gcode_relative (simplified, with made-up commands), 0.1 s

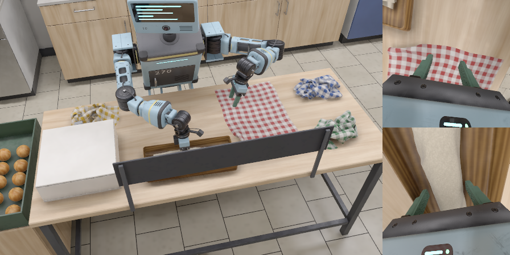R 629 -27 40, 10 1 -100, 99 -4 10, 84. L 427 268 153, 0 -26 -97, -100 0 0, 60. Base. Camera 1768 -169 1386, -69 11 -71, 19 98 -3

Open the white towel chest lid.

T1 G91 G1 X-0.8 Y0.0 Z9.2
